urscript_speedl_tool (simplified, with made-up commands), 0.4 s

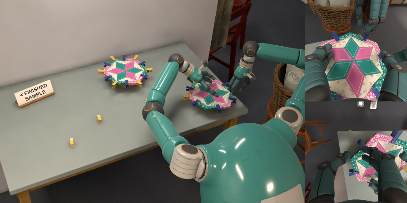R 466 1276 1516, -9 99 -7, -87 -11 -49, 27, tips 0 -23 146, 12 21 147, -12 21 147. L 353 1271 1535, 81 58 -4, 3 -12 -99, 116, tips 0 68 145, 12 -65 147, -12 -67 147. Base. Camera 2182, 3 67 74, 100 -5 0

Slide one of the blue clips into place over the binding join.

right: speedl(in_tool([0.027, -0.012, -0.002, -0.03, -0.07, 0.90]), a=5)
right: rq_move(225)
right: set_thumb([0.000, 0.013, -0.003])
right: set_index([0.000, -0.004, -0.003])
right: set_middle([0.000, -0.004, -0.003])
left: speedl(in_tool([0.009, 0.004, 0.004, -0.02, -0.07, 0.09]), a=5)
left: rq_move(21)
left: set_thumb([0.000, 0.000, 0.000])
left: set_index([0.000, 0.000, 0.000])
left: set_middle([0.000, 0.003, -0.001])
set_base([0.000, 0.000, 0.000])
